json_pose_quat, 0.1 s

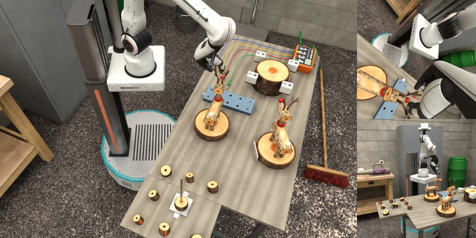R 427 -180 1148, 50 12 -86, -75 56 -35, 24, tips 21 35 177, 22 99 178, 9 62 103, -14 56 90, -30 54 81. Base. Camera 244 -1112 2026, 1 60 -80, 100 -2 0
{"arm": {"position": [0.427, -0.180, 1.148], "rotation": [0.257, -0.461, 0.846, -0.069], "gripper": 0.024, "thumb": [0.021, 0.035, 0.177], "index": [0.022, 0.099, 0.178], "middle": [0.009, 0.062, 0.103], "ring": [-0.014, 0.056, 0.090], "little": [-0.030, 0.054, 0.081]}, "base": [0.000, 0.000, 0.000]}

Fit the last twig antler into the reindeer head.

{"arm": {"thumb": [0.022, 0.035, 0.177], "middle": [0.009, 0.062, 0.106], "ring": [-0.014, 0.056, 0.094], "little": [-0.030, 0.055, 0.084]}}
